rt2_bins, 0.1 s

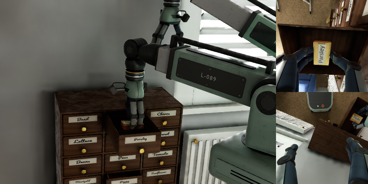R 558 13 1219, 0 0 -100, 0 100 0, 126, tips 0 -75 146, 12 74 147, -12 74 147. L 491 239 1007, 1 0 -100, 90 -44 1, 37, tips 0 27 145, 12 -28 147, -12 -28 147. Camera -309 994 1471, 68 -66 -31, -68 -73 5

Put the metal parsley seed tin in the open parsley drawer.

0 128 128 128 128 128 128 0 128 128 128 128 128 128 128 128 128 128 128 121 128 128 128 210 128 128 128 128 128 128 128 128 128
